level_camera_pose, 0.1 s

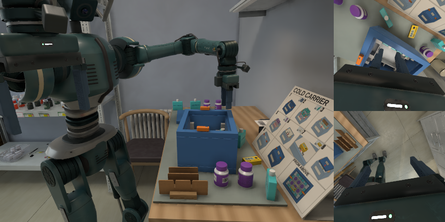R -192 96 316, 0 100 0, -49 0 -87, 110. L 225 232 770, 2 100 0, 11 0 -99, 34. Base. Camera 445, -2 31 95, 100 5 0
R452524329500600500451500413110 L556558443502600500511500401034 B500500500

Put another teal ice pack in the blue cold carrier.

L559557444504600502543500410034
